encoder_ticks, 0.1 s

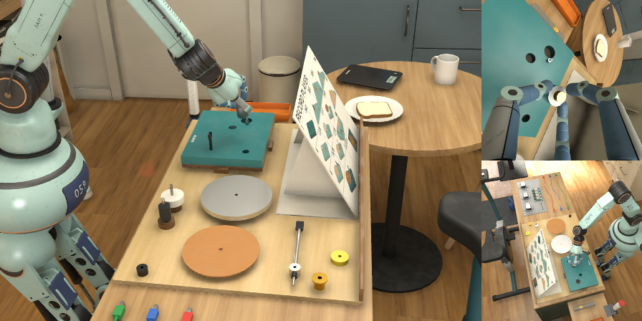R joints -7 22 117 79 35 -70, 493 205 163, 30 61 -73, 92 1 39, 27, tips 0 -24 147, 14 8 143, -21 14 146. Torso joints 301. Base. Camera 760 -1206 869, -16 83 -53, 99 16 -5
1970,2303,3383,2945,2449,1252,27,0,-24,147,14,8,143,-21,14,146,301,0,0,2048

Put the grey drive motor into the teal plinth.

1906,2342,3312,2866,2453,1332,12,0,-17,144,13,8,143,-14,7,143,301,0,0,2048
